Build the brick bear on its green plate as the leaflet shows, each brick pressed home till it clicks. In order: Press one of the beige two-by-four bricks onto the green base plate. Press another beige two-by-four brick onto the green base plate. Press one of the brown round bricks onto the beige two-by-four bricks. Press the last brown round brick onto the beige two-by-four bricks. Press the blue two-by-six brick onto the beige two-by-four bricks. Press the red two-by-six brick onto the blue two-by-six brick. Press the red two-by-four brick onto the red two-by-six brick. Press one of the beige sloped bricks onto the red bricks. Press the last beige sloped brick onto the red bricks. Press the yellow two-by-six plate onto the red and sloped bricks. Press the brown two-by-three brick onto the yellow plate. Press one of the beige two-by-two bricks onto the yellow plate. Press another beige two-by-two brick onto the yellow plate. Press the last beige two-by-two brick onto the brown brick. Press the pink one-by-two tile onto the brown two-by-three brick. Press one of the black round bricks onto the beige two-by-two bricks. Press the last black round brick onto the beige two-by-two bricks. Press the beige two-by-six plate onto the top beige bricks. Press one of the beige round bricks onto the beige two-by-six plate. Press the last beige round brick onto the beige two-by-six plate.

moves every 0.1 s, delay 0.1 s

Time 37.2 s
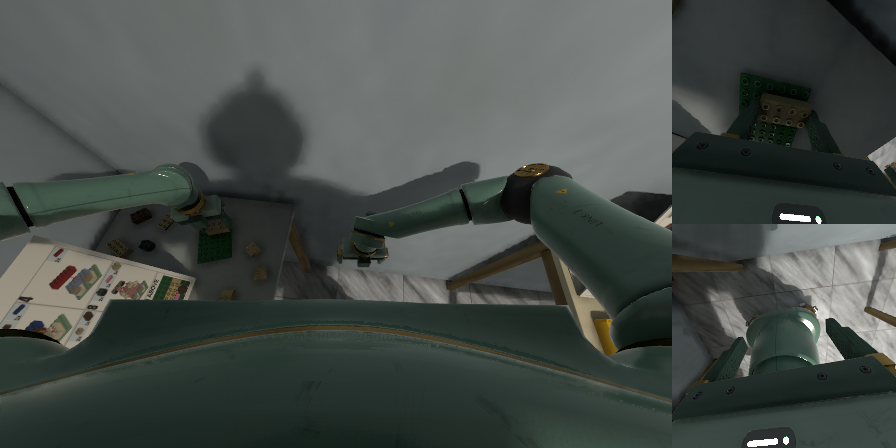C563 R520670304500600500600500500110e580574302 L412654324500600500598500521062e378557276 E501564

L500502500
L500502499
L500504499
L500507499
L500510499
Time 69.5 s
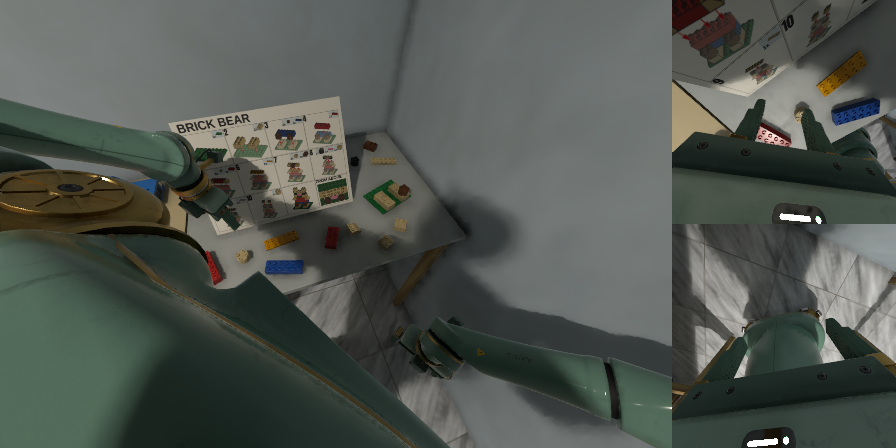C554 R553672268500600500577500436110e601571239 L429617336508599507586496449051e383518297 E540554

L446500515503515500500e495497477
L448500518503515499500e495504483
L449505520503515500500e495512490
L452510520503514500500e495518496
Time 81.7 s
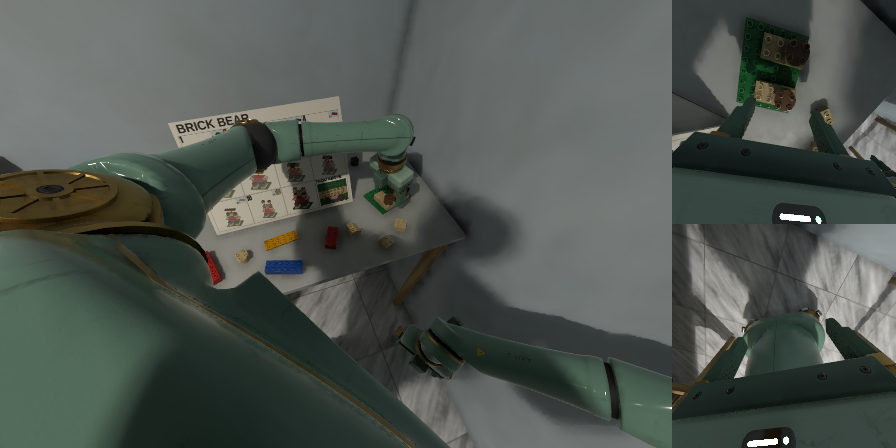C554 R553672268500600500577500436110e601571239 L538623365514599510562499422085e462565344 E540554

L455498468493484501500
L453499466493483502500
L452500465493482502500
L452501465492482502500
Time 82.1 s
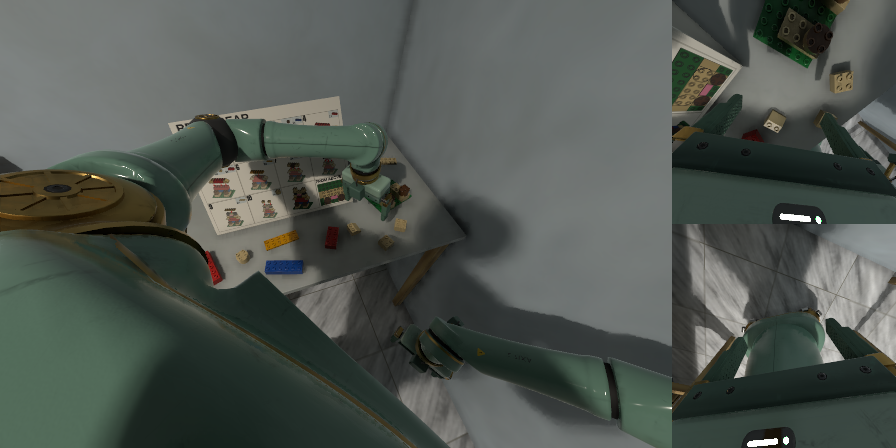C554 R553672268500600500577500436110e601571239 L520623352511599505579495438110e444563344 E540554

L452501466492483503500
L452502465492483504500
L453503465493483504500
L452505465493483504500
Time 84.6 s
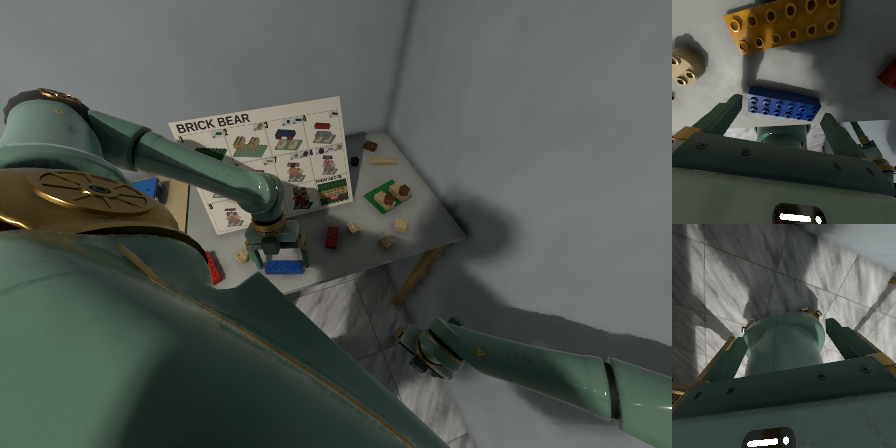C554 R553672268500600500577500436110e601571239 L468634314506596474600494501110e401545328 E540554

L500503500
hold
hold
L500499500500500500460
L500499500500500500460
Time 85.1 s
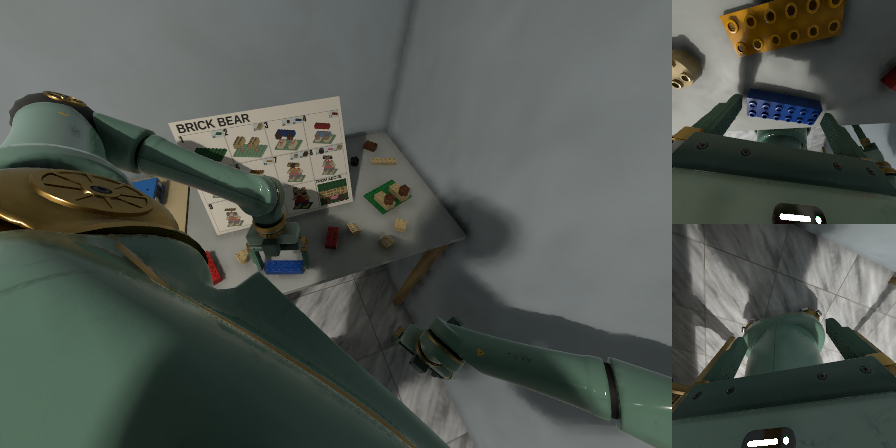C554 R553672268500600500577500436110e601571239 L468635314506596474600494501110e401546328 E540554

L500500500500500500460
L500500500500500500490
L500500499500500500490
L500500500500500500490
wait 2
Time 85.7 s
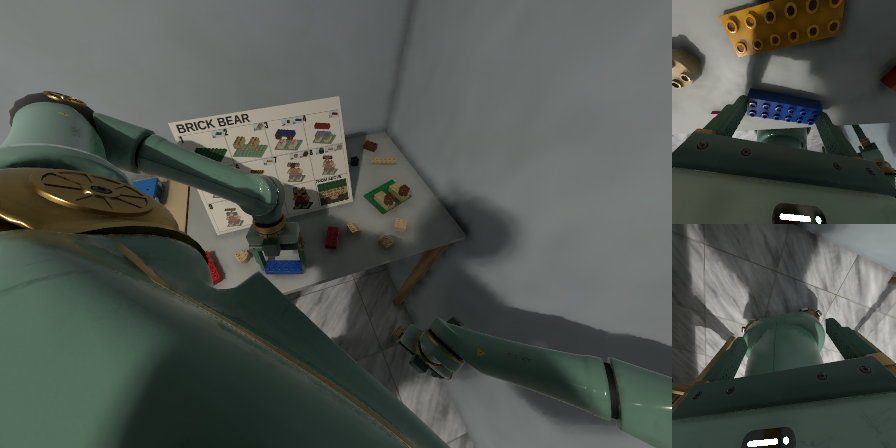C554 R553672268500600500577500436110e601571239 L468635314506596474600494501095e401546328 E540554

L500485500
L502472501
L513475510500497500500
L526486521500494500500
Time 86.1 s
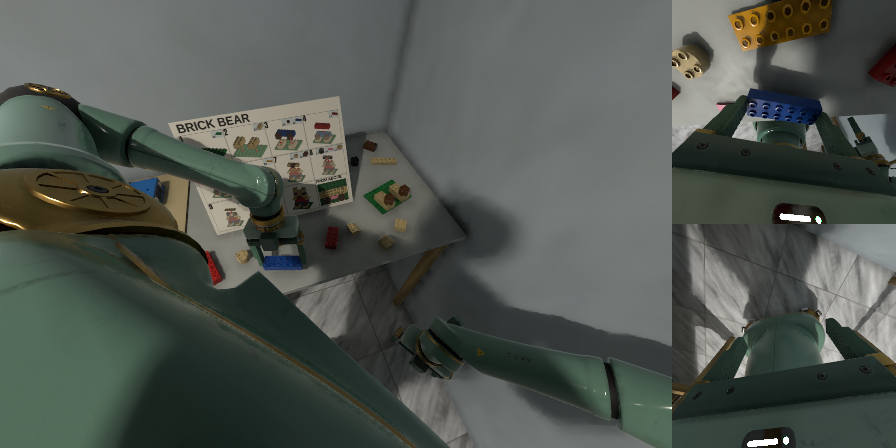C554 R553672268500600500577500436110e601571239 L468629314506596474600494501095e400544327 E540554

L536492531500492500500
L541492535500491500500
L542492535500490500500e531516519
L542492534501490500500
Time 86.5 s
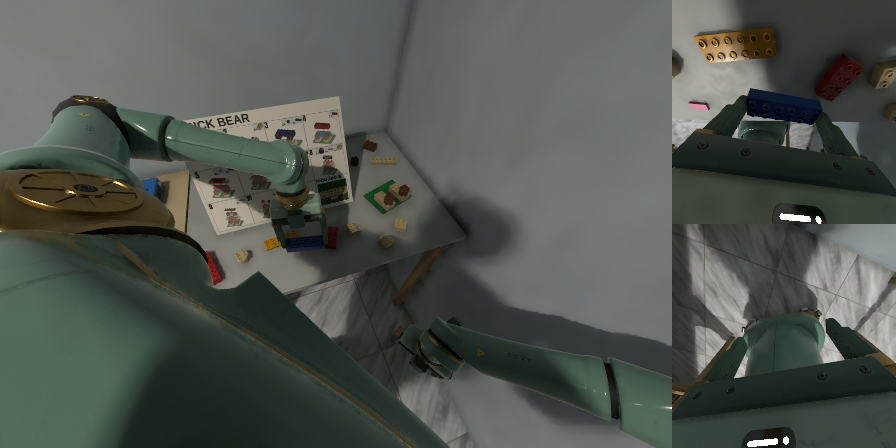C554 R553672268500600500577500436110e601571239 L484624328509596475599494514095e408550333 E540554

L542492535501490500500
L542493535501490499500
L542494536501490499500
L542495536501491499500
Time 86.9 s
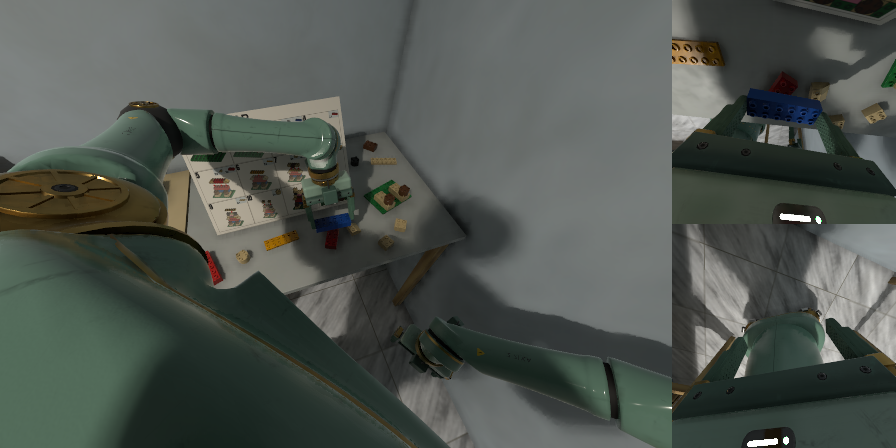C554 R553672268500600500577500436110e601571239 L499622341512596476596495526095e423555340 E540554

L542496536501490500500
L542497535501490500500
L542498536501490500500
L541499536501490499500
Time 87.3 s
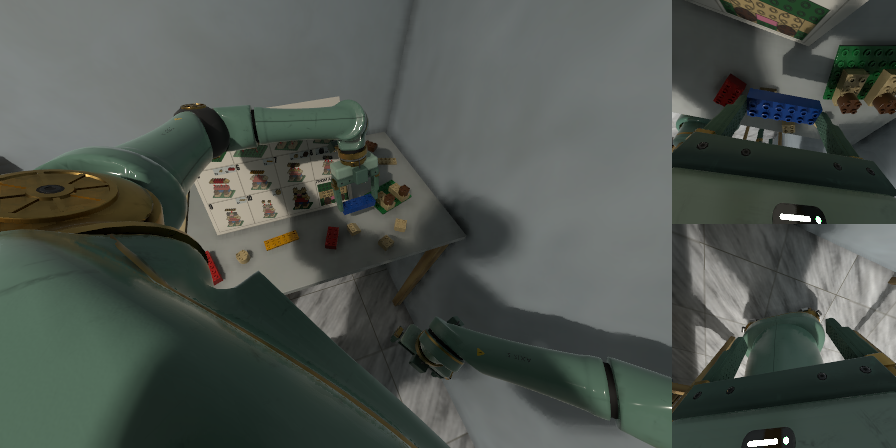C554 R553672268500600500577500436110e601571239 L517620356515596478592495539095e440559345 E540554

L542499536501490499500
L541500535501491500500
L535499530502492500500
L528500525502493500500
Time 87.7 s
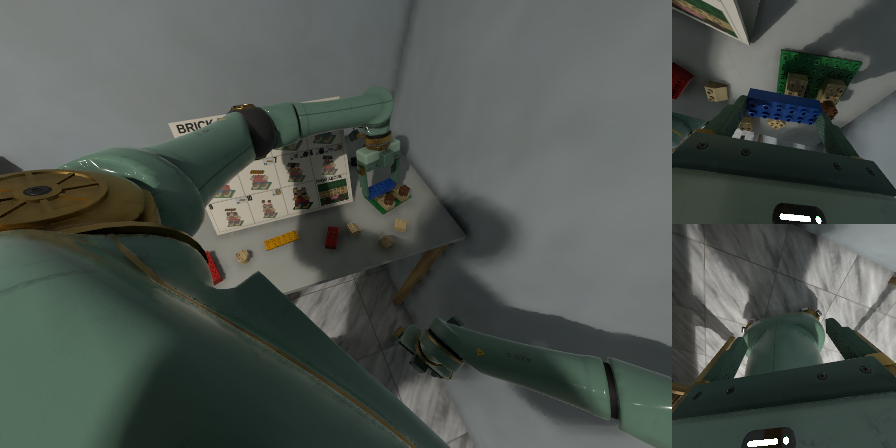C554 R553672268500600500577500436110e601571239 L534620371518596479586495551095e462559346 E540554

L518500518502495499500
L511500511501497500500
L505501506501498500500
L503500503
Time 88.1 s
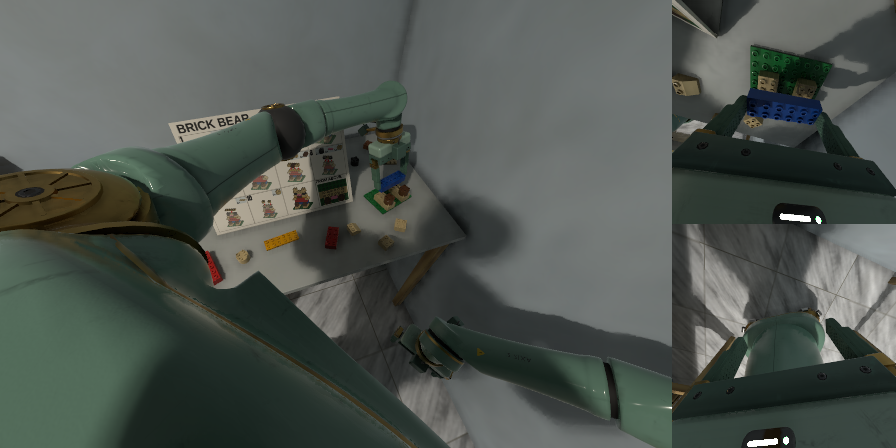C554 R553672268500600500577500436110e601571239 L543620379519596481581495558095e476558343 E540554

hold
hold
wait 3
L499503499
L499507500
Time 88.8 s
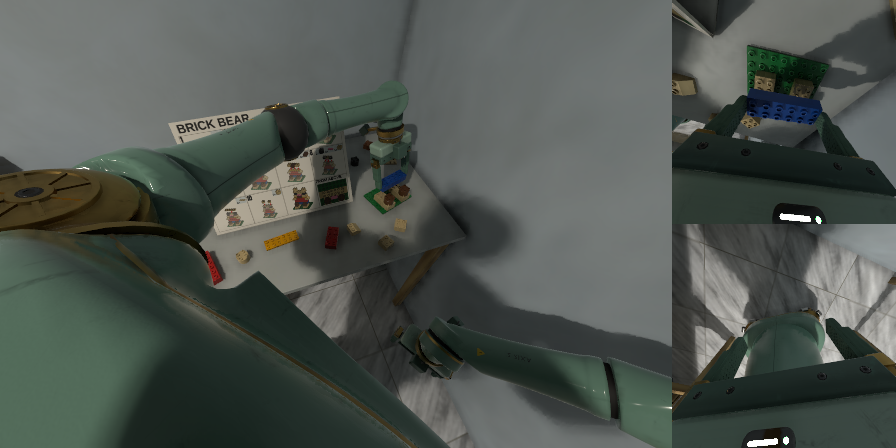C554 R553672268500600500577500436110e601571239 L544620379520596482581494558095e478557343 E540554

L499512500
L500514499
L500512498
L501507498
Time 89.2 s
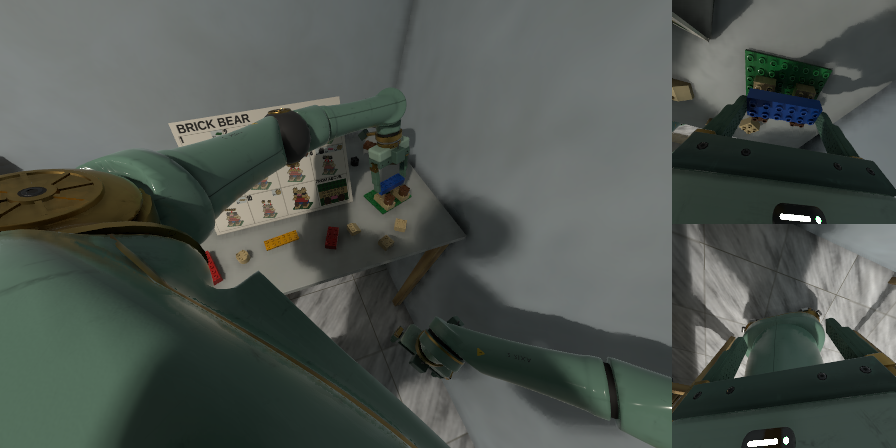C554 R553672268500600500577500436110e601571239 L543624379520596482581494558095e479559342 E540554

L501504499
L500504499
L500504499
L500503499
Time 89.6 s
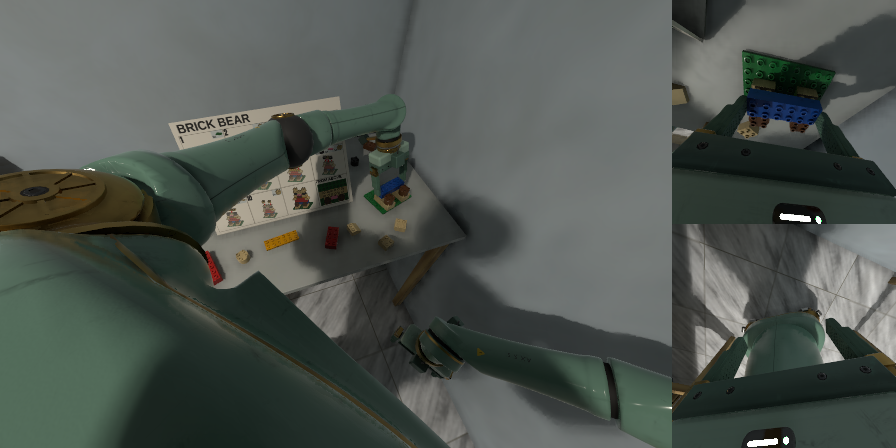C554 R553672268500600500577500436110e601571239 L544627379520596482581494558095e480561341 E540554

hold
L499501499
L500504499
L500507499
L500510499
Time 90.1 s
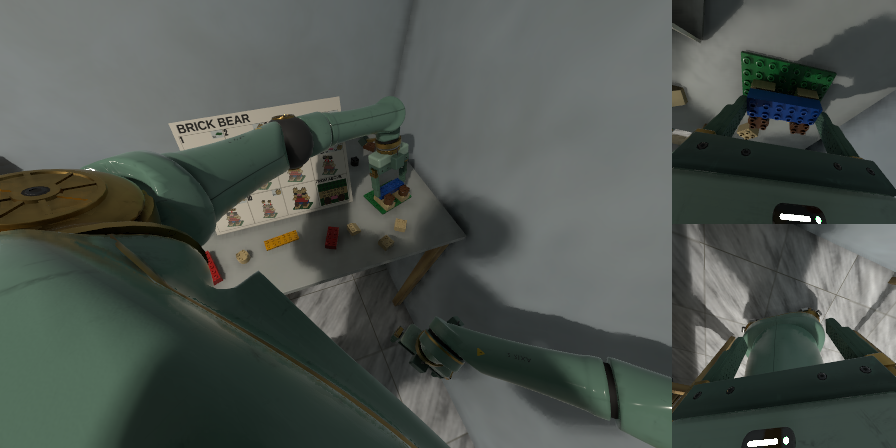C554 R553672268500600500577500436110e601571239 L544628379520596482581494558095e480561341 E540554

L500512499
L500513499
L500513499
L500507499
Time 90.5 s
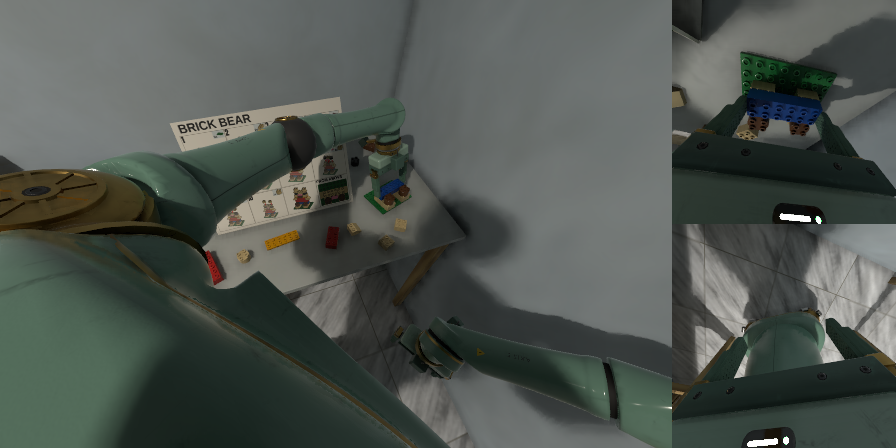C554 R553672269500600500577500436110e601572240 L544629379520596482581494558095e482562341 E540554

L499504499
L499503499
hold
hold
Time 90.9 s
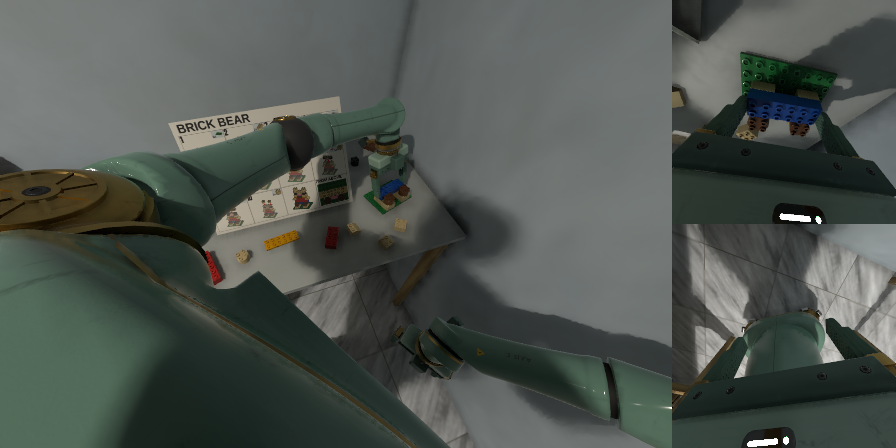C554 R553672268500600500577500436110e601571239 L544629379520596482581494558095e480561341 E540554

L500501499
L500500499500500500514
L500500499500500500513
hold
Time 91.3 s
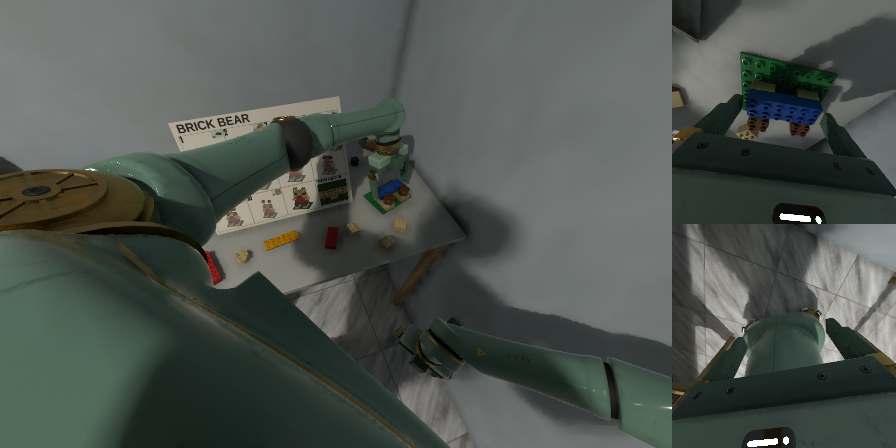C554 R553672268500600500577500436110e601571239 L544629378520596482581494558108e480562341 E540554

L499499500
hold
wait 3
L500488499
L497478498500501500500
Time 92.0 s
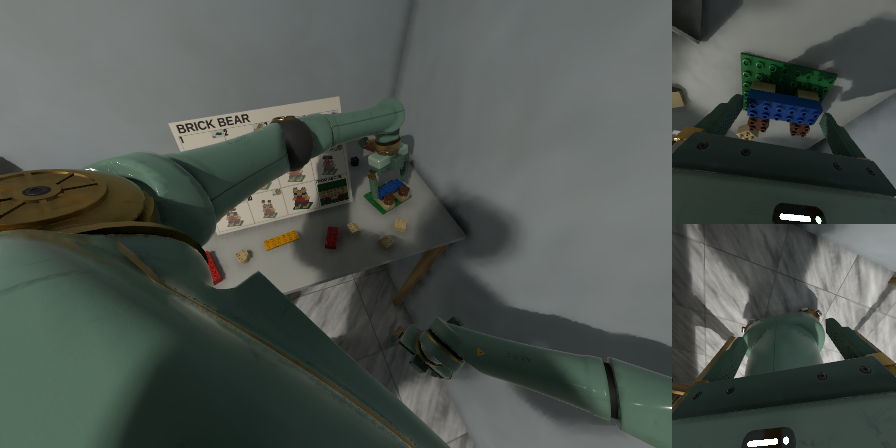C554 R553672268500600500577500436110e601571239 L544629379520596482581494558108e480562341 E540554

L483482491500506500500
L467493482500512500500
L455499476500516501500e443501509
L450499473500517501500
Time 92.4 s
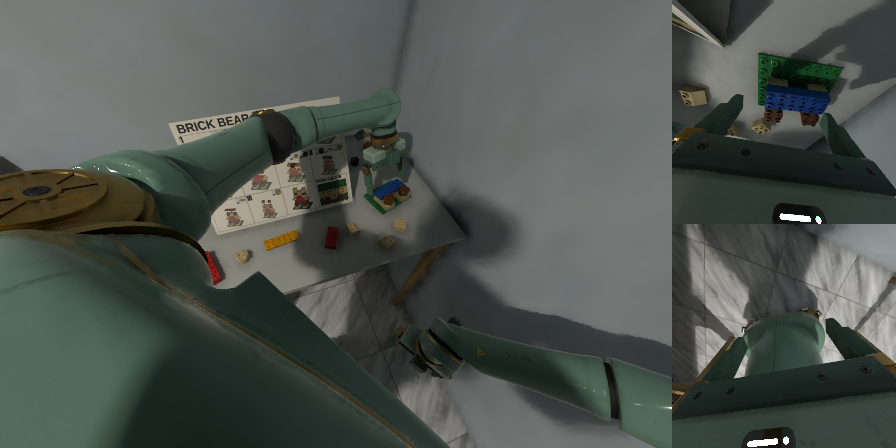C554 R553672268500600500577500436110e601571239 L537623375518596481586494551108e468561345 E540554

L447499471500518501500
L447499472499519501500
L447499472499519501500
L447499472499519501500
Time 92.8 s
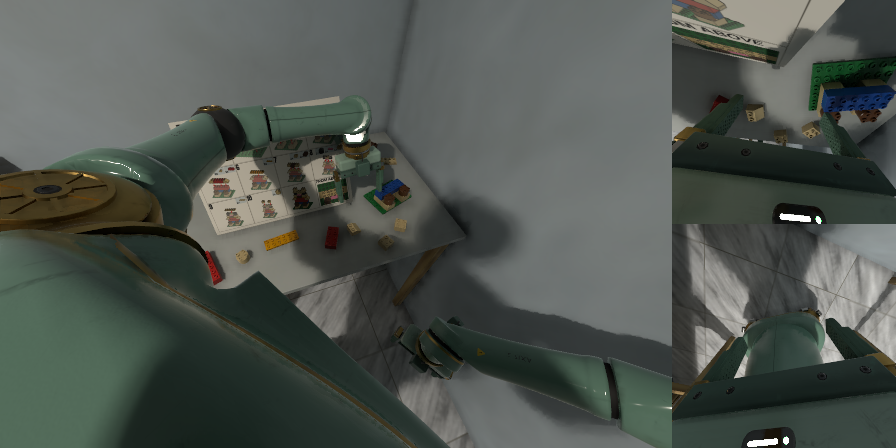C554 R553672268500600500577500436110e601571239 L516622364512597479596494528108e445559346 E540554

L447499472499519501500
L446500472499519501500
L447501472499518502500
L447501472500518502500
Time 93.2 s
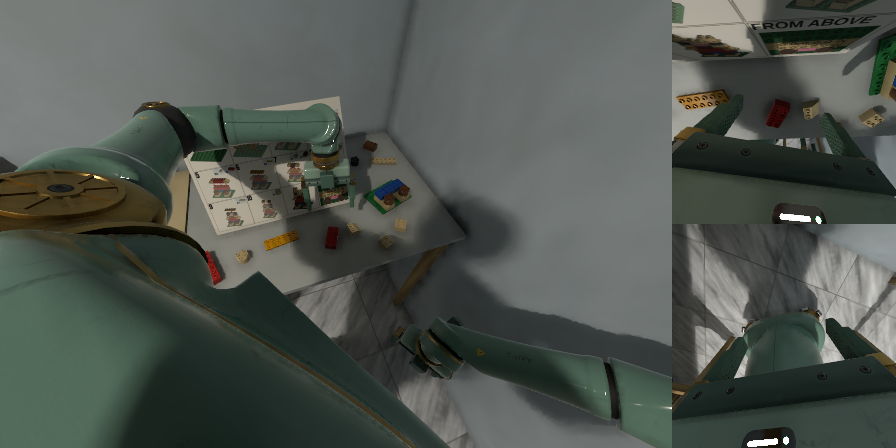C554 R553672268500600500577500436110e601571239 L497622354507597477600494505108e425556341 E540554

L447502472500519501500
L447502473499519501500
L447503473499519502500
L447504473499518502500
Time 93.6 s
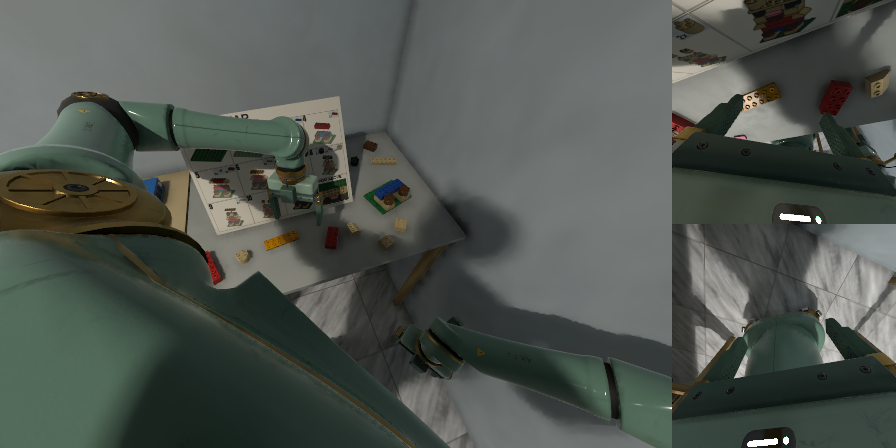C554 R553672268500600500577500436110e601571239 L473622341498597477597496475108e408548333 E540554

L447505473500518502500
L447504473500518502500
L447504473499518501500
L447504474499519501500
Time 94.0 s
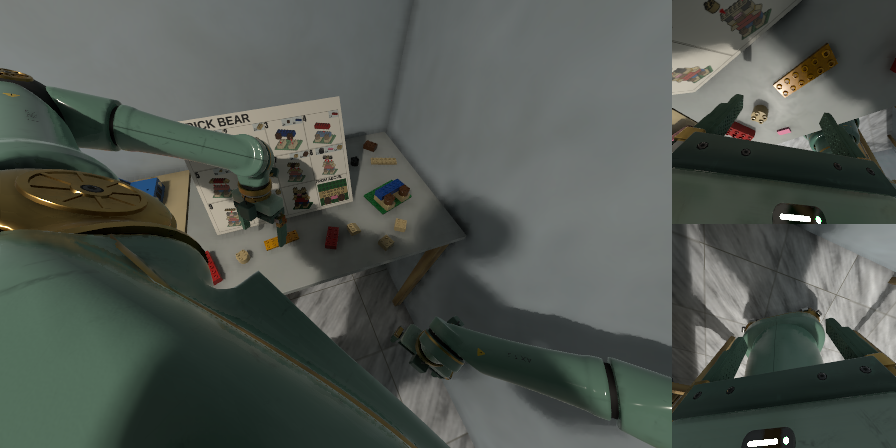C554 R553672268500600500577500436110e601571239 L451624330490597479587498451108e396536324 E540554

L447504474500519502500e483470473
L449504474500518502500
L457503478500514501500
L466502483500512501500
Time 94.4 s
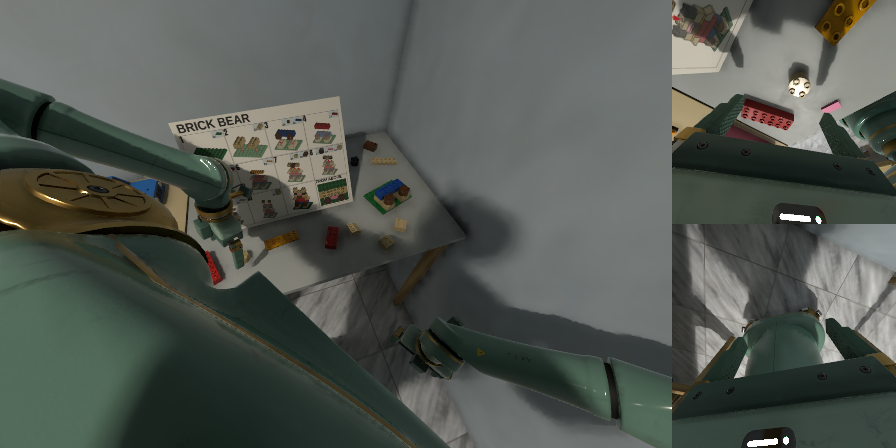C554 R553672268500600500577500436110e601571239 L430626319483597482571499429108e389523312 E540554

L476502488500508501500
L485501492500505501500
L492500496500503501500
L496500498
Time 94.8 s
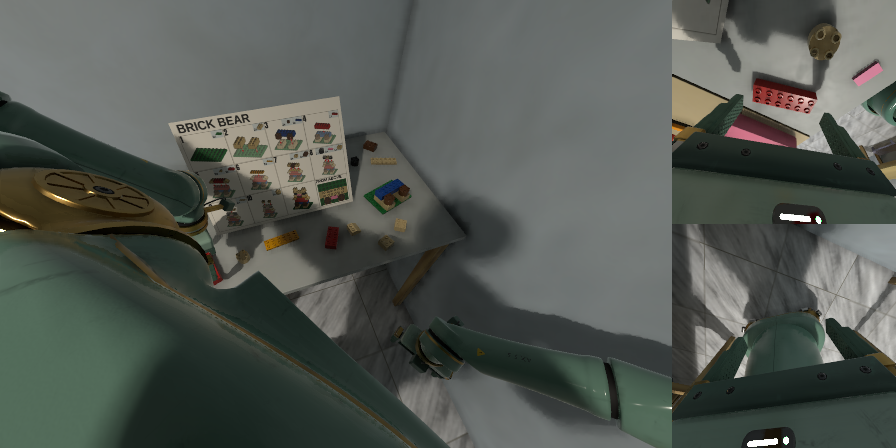C554 R553672268500600500577500436110e601571239 L419627313480597484561500421108e388517307 E540554

hold
hold
hold
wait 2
L501508500
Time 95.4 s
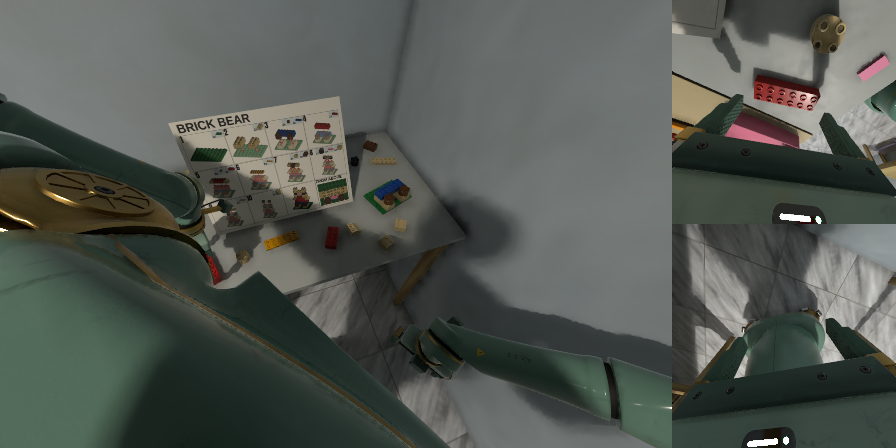C554 R553672268500600500577500436110e601571239 L418627313479597484560500420108e388517307 E540554

L502515500
L501518500
L500515500
L500510500
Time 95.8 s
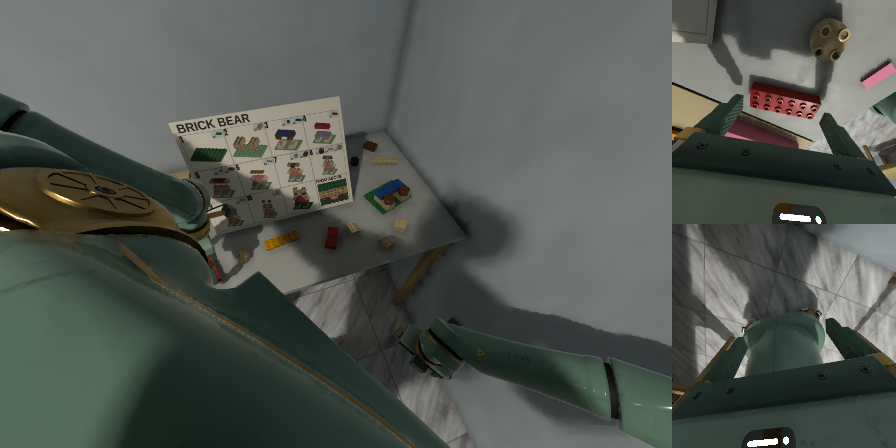C554 R553672268500600500577500436110e601571239 L418632313479596484560500420108e388521310 E540554

L500506500
hold
hold
hold
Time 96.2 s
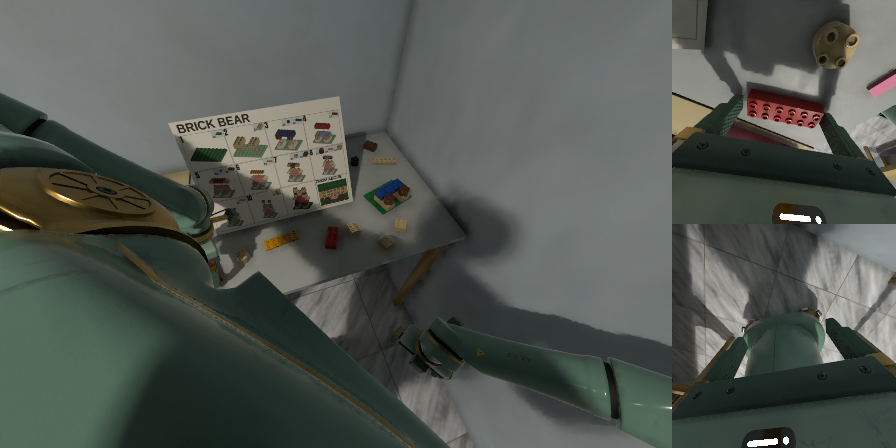C554 R553672268500600500577500436110e601571239 L418636313479597484560500420108e389524312 E540554

L500500499500500500460
L500500499500500500460
L500500500500500500460
L500499500500500500490
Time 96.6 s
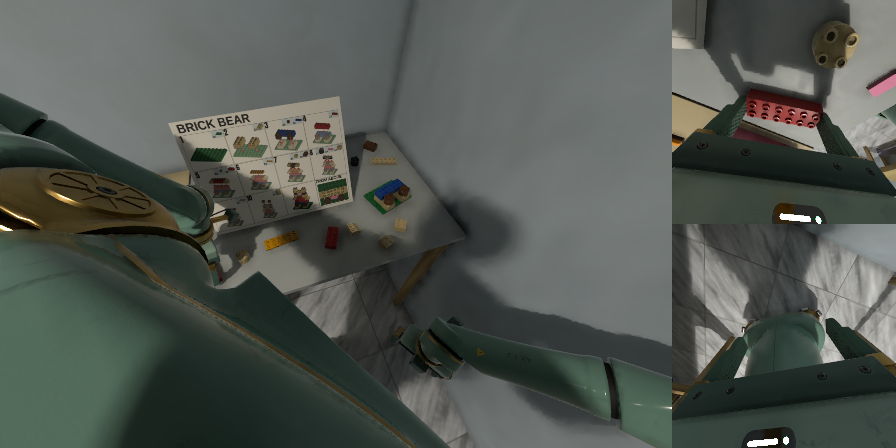C554 R553672268500600500577500436110e601571239 L418636313479597484560500420094e389524312 E540554

L500499500500500500490
L500500499500500500490
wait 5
L500485500e496490490
L502472501500501500500e494482483
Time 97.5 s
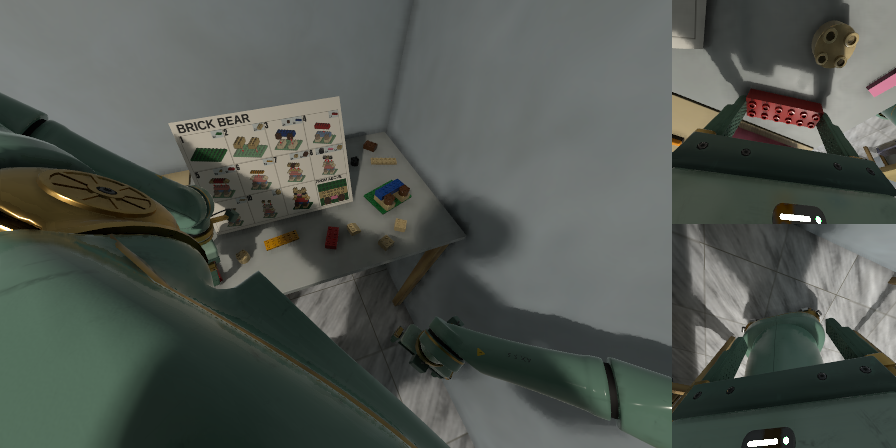C554 R553672268500600500577500436110e601571239 L418636313479597484560500420094e389524313 E540554

L515476508500505500500
L529488515500511500500
L541495522500515500500
L545495524500517500500
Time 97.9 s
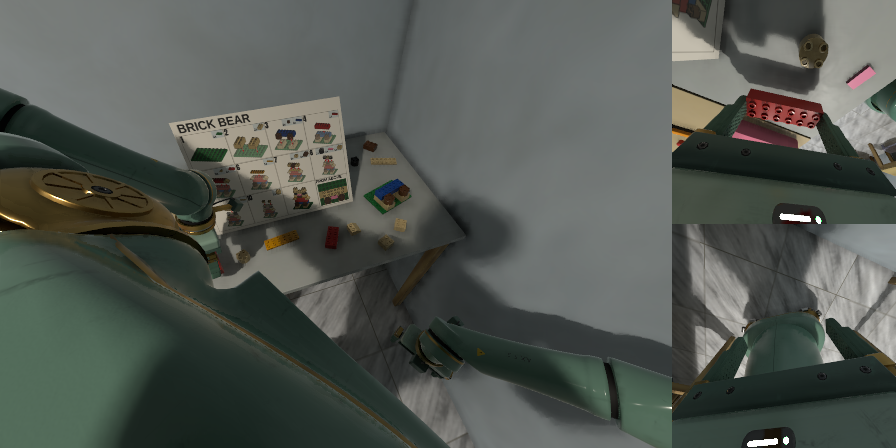C554 R553672269500600500577500436110e601571239 L422627316478597486556500417094e389521311 E540554

L546494524500517500500
L547494524500517500500
L548495525500517500500
L547495525500517500500
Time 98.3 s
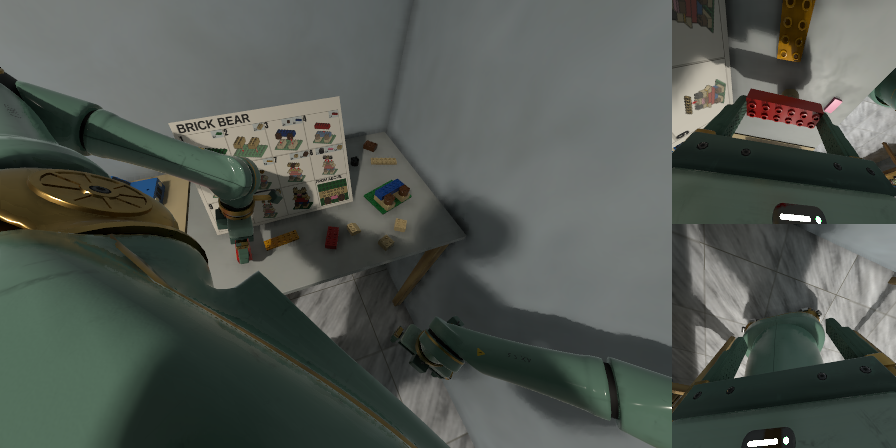C554 R553672268500600500577500436110e601571239 L443625326475596491532500405094e395535323 E540554

L547494524501518500500
L547494524501518500500e535528524
L547495524501517500500
L547495525500517500500
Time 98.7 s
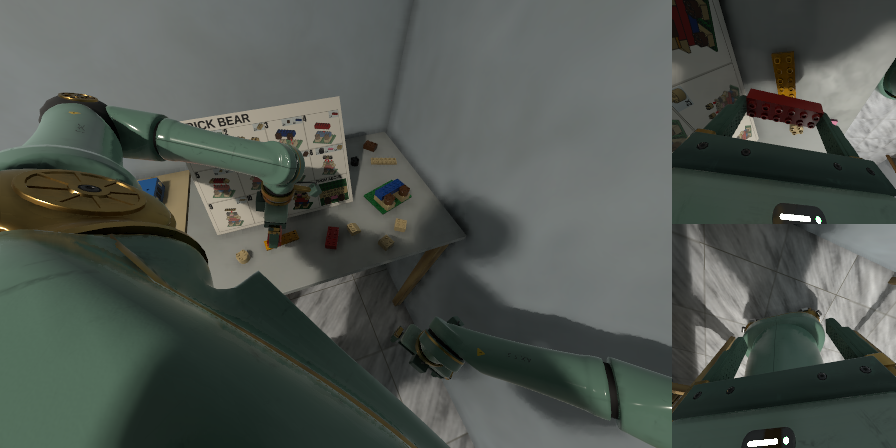C554 R553672268500600500577500436110e601571239 L460623335474596497510500400094e408550333 E540554

L547496524500518499500
L547497524501517499500
L547497524501517499500
L548498525501517500500
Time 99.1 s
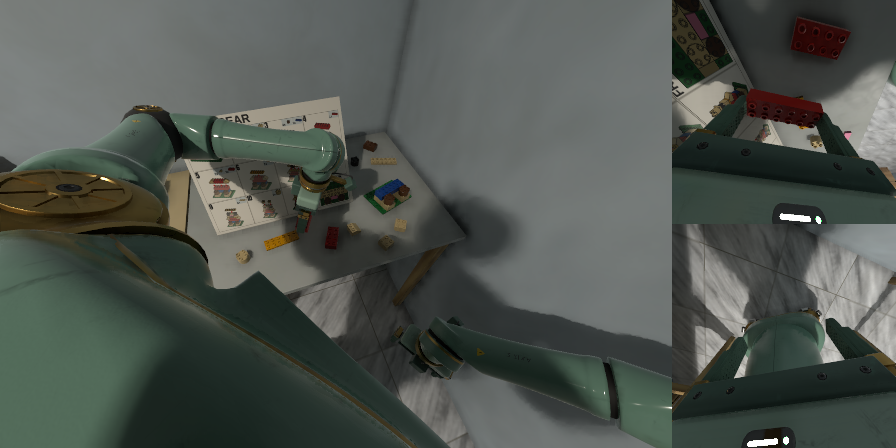C554 R553672268500600500577500436110e601571239 L482621347474596504482499402094e425558341 E540554

L548498525501517500500
L548499524501518499500
L547499524501518499500
L547500525501517499500
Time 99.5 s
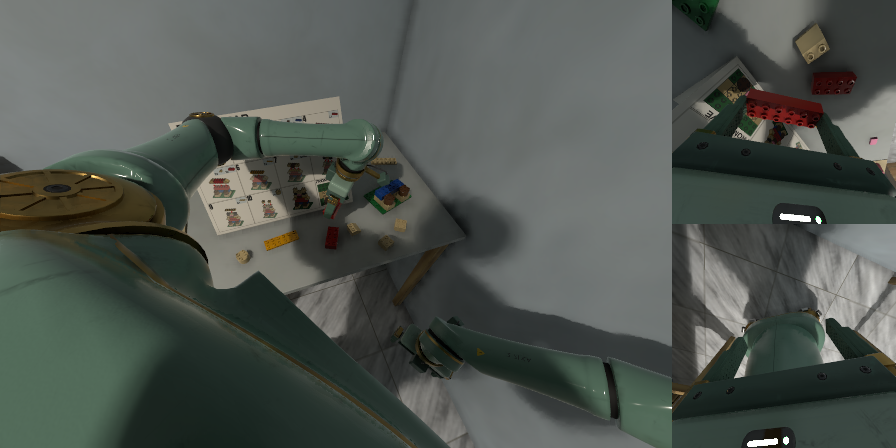C554 R553672268500600500577500436110e601571239 L500621357475596509461499408094e444562344 E540554

L548500525501517499500
L548500524501518499500
L548500524501518499500
L546499524501517499500
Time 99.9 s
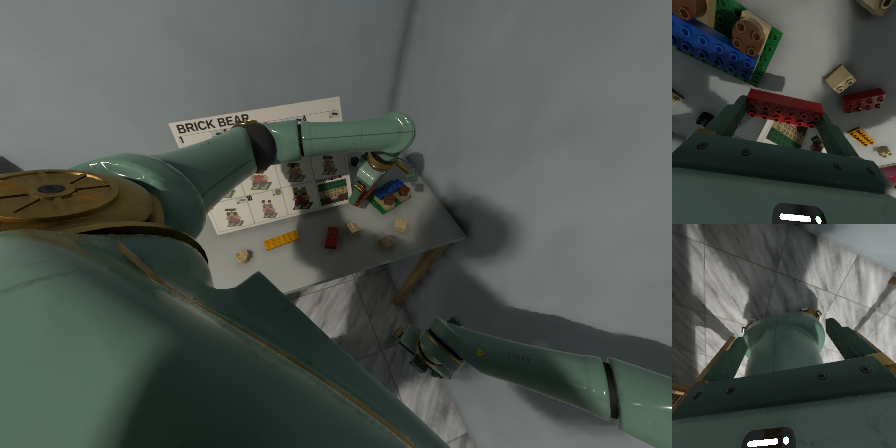C554 R553672268500600500577500436110e601571239 L523621368479597515437498423094e464565343 E540554

L539500521501514499500
L531499517502511498500
L521500512502508498500
L513500508501506499500
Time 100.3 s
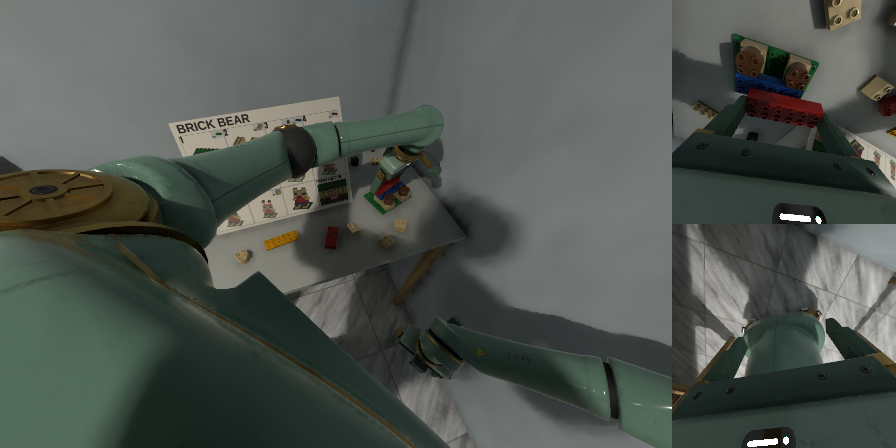C554 R553672268500600500577500436110e601571239 L539621377483597519422498437094e482564339 E540554

L507500505
L503500503
hold
hold
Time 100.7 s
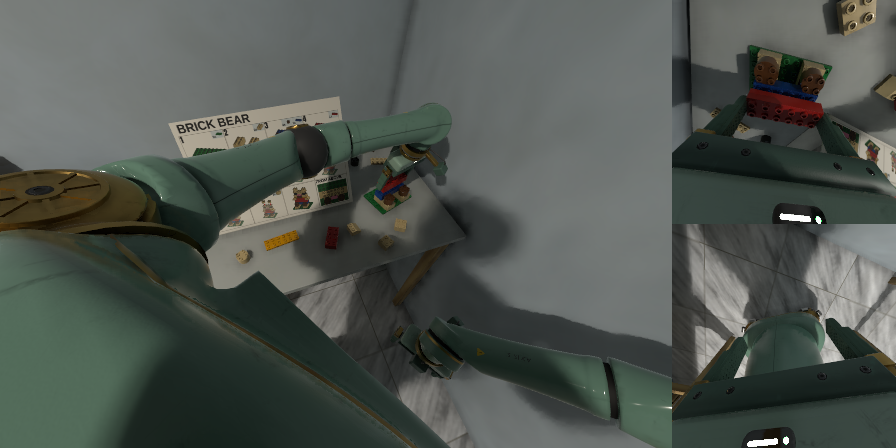C554 R553672268500600500577500436110e601571239 L543621379484597520419499442094e486563337 E540554

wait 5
L499499500
hold
hold
hold
L500503500
L499507500500501500500
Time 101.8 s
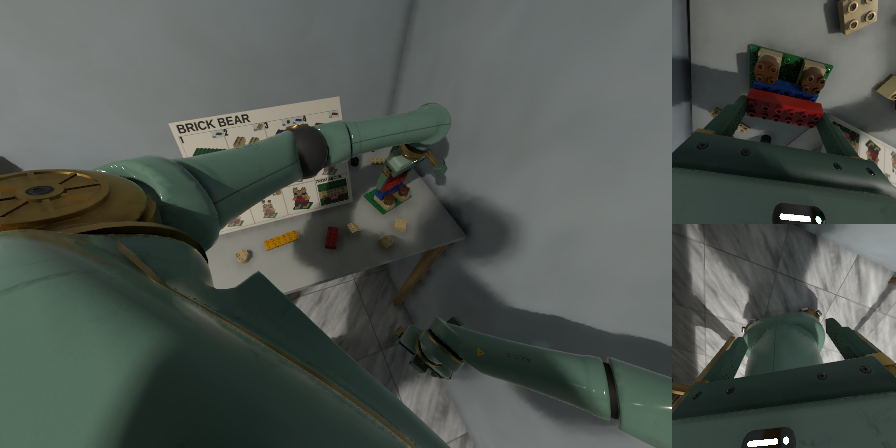C554 R553672268500600500577500436110e601571239 L543621379485597521419499441094e486563338 E540554

L499507500
L499505500
L500503500
L500502500
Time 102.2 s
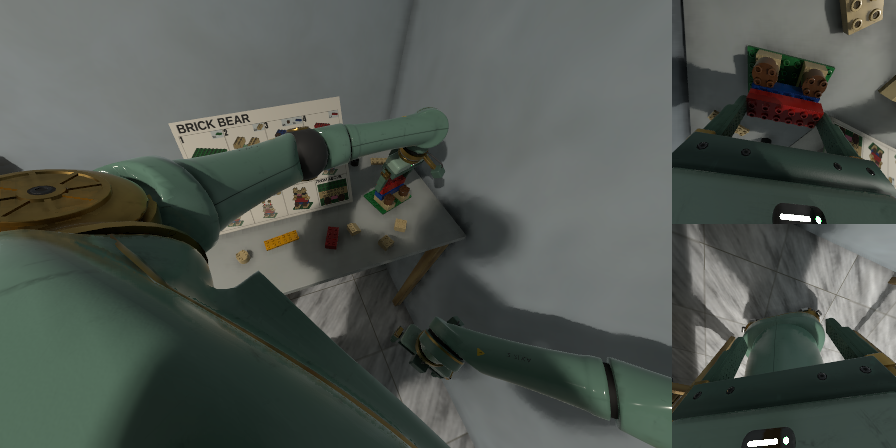C554 R553672268500600500577500436110e601571239 L543623379485597521418499442094e486564337 E540554

L500501500
L500502500
L499505500
L499509500
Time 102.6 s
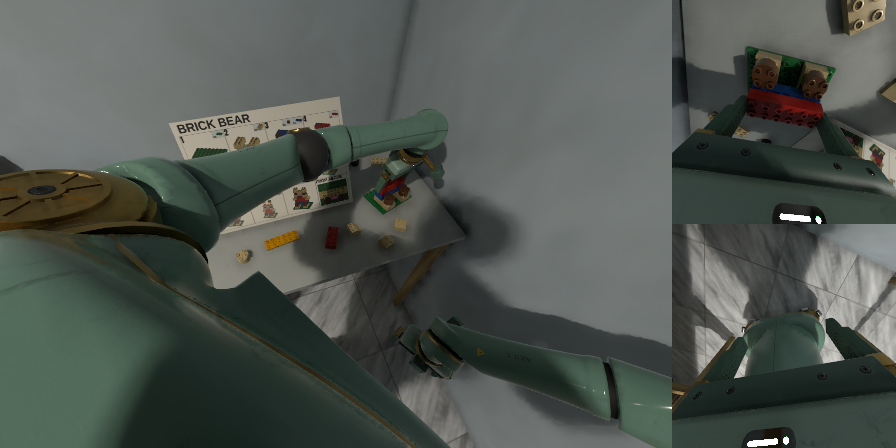C554 R553672268500600500577500436110e601571239 L543624380485597521418500442094e487565337 E540554

L499514501
L498517501
L498519501
hold
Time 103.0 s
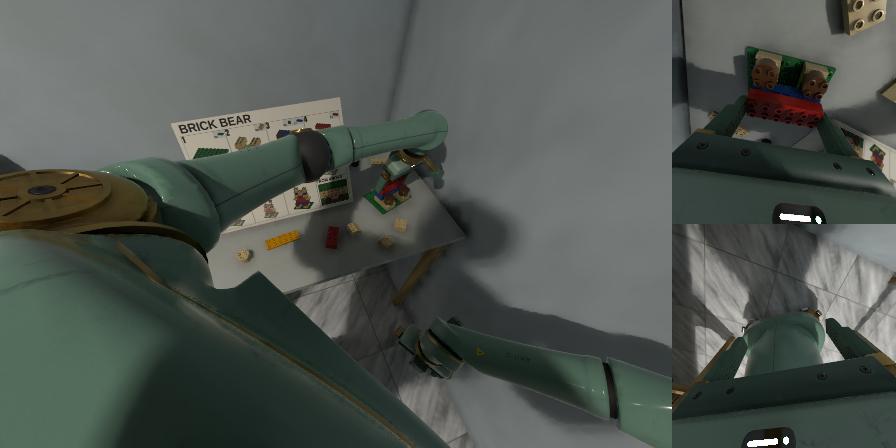C554 R553672269500600500577500436110e601572240 L544624381485597521418500442094e488565338 E540554

L501502502
hold
hold
hold
